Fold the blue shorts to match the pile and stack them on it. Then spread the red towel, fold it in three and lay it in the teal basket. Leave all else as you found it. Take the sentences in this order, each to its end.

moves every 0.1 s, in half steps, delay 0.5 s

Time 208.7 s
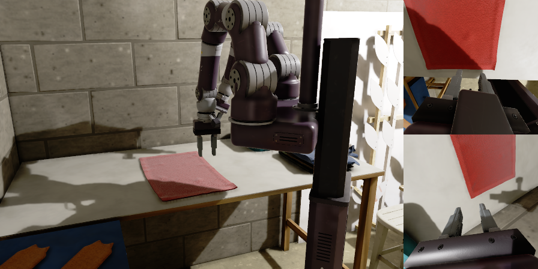C516 R513602653458591495410458489040e550491618 L502603548500600500599500512040e512483520

B513543416
B513542419
B512541422
B511538426
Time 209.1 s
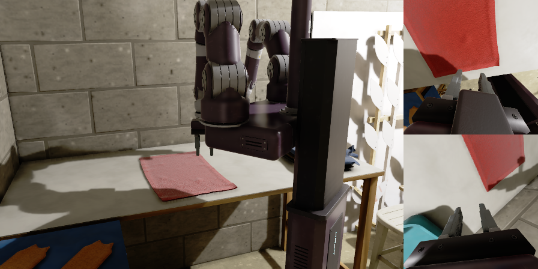C516 R535601648458591505410458510040e563492606 L500603549500600500599500488040e503483519

B510535431
B509532439
B508528447
B507523455
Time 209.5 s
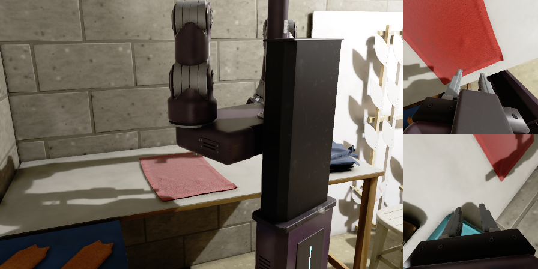C516 R555601638461591515415458531040e573492591 L498603550500600500594500465040e494483520

B505518464
B503514474
B502508485
hold
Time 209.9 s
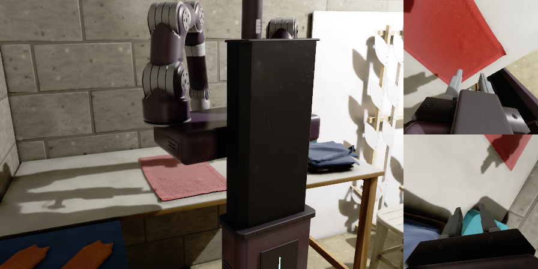C516 R569602628464591522422458546040e578492578 L497603552500600500586500449040e488483523

hold
R498500496498504499500 L500500497 B500500500
R492498491495510496500 L495500493500502500500
R485496483491518493500 L489500489500504500500
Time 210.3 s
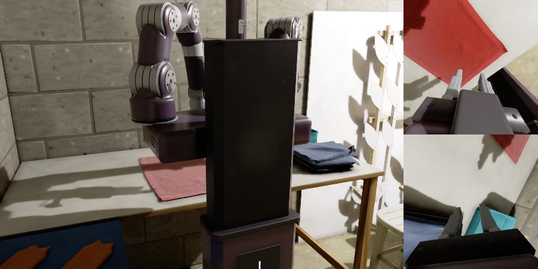C516 R575602622466591525426458552040e580492572 L496603552500600500581500442040e485483524

R479498476486524489500 L485502486500504500500
R471500469483528486500 L484506482500506500500
R463500463483530486500 L482508481500508500500
R456500455483530486500 L477508477500510500500
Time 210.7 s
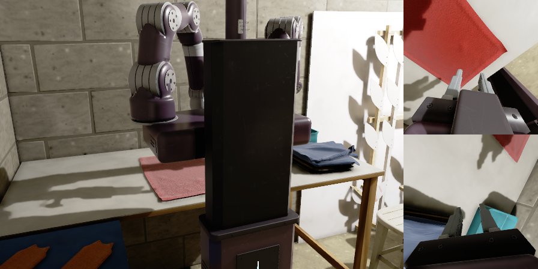C516 R575602622468591524427460556040e579491572 L496603552500600500581500441040e485483525

R447500448483530489500 L473508473500512500500
R440500443483530489500 L468510470500514500500
R437500438481530488500 L468510467500514500500
R438502436481530488500 L468512467500514500500
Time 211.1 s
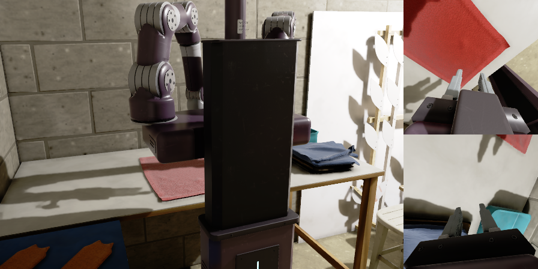C516 R569602616480596519437473573040e571486572 L493604549500600500578500438040e483483524

R441504433483528489500 L469512468500514500500
R442504432487522490500 L468512467500512500500
R443504430492514494500 L468512467500514500500
R447508428496508499500 L468512467500514500500
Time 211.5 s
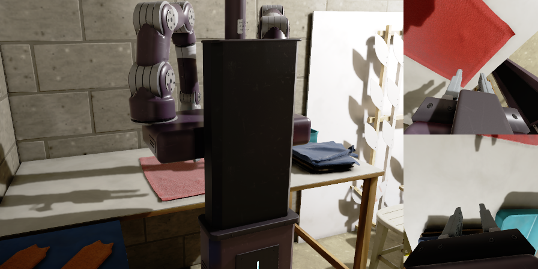C516 R558602605492599509452488587040e559480573 L487607544500600500572500431040e480483524

R452512425 L469512468502514501500e480510497
R458514424e455504493 L469514468500514500500e479512494
R462514422e452508496 L469516468500514500500e477516484
R468516421e472504501 L471518472500514500500e474518475
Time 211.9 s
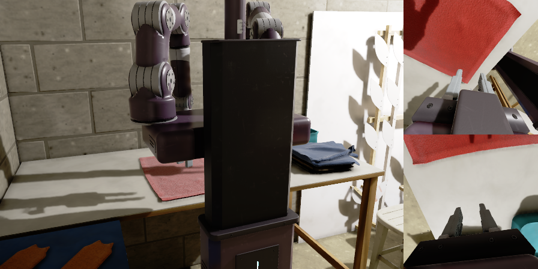C516 R545603591500600501466499594040e547478572 L480610537500600500565500424040e477484524

R472520419e451522497 L473520473500514500500e476522469
R474524416 L475522473500514500500
R477528419 L476526476500514500500
R479534420 L482534484500514500500
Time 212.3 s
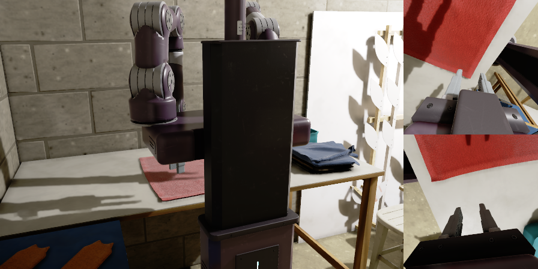C516 R537606576500600500467500594040e537479571 L474613531500600500557500418040e473487523

R481540427 L490538490500514500500
R484550442 L492538494500512500500
R489558459 L494536495502510501500
R494558475 L497532498502510501500e500532523
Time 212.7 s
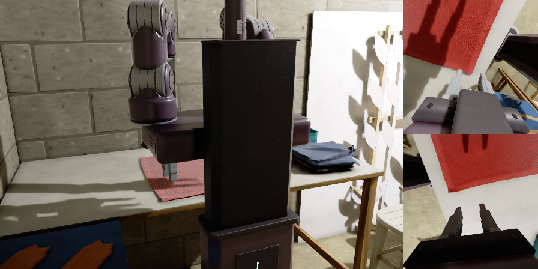C516 R531611559500600500467500594040e525485570 L468619526500600500548500412040e468492518

R497552488499500502497 L500528497500510503497
R500544497499500502497 L501524498500508503500
R501536498 L501518498500506500500
R501524498 L501512498e498512522
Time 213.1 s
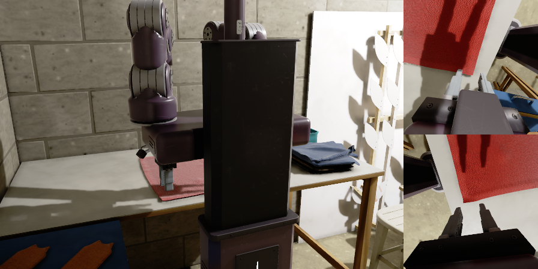C516 R528622547500600500467500594040e512500568 L466627524501600500540500408040e466500518

R500512497 L501506498500502500500e500506523
R500504500
R501502498
hold
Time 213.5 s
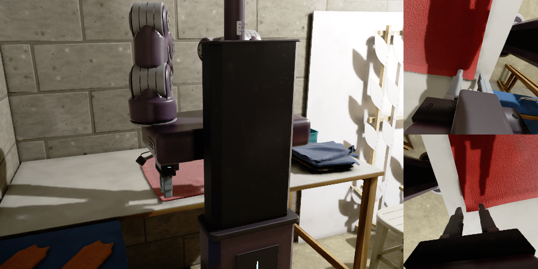C516 R527632546500600500467500594037e509511569 L466632524500600500534500406037e466505522

hold
hold
hold
R500498500
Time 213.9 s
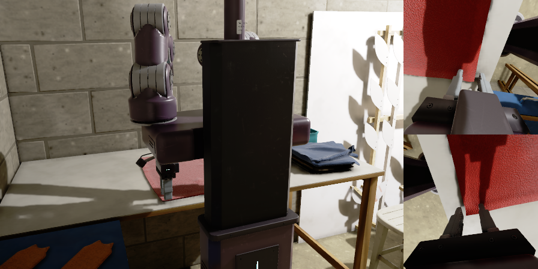C516 R527633546500600500467500594037e509513569 L466633524500600499533500406037e467506525

R502500501 L500498500
hold
hold
L501500498
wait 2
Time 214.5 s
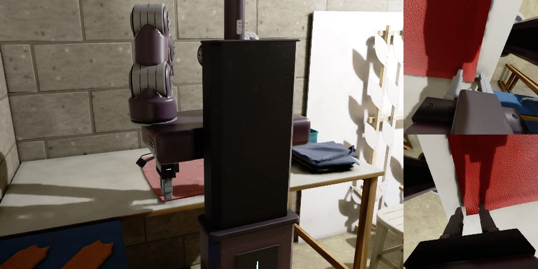C516 R527633546500600500467500594037e509513570 L466633524500600500533500406037e466506525

R501502496 L502500497
R501504493 L502504494e501506511
R502506491 L502506494e502508514
R502506491 L502506494501500498500e500508513
R503506492501500498500 L502504494e501508511
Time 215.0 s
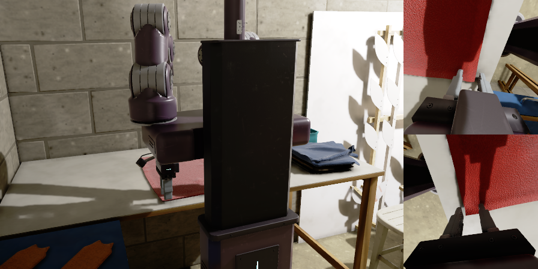C516 R527634546500600500467500594037e509513570 L466633524500600500533500406037e466506525

R502504494 L502502494e501506508
hold
L501500498
hold
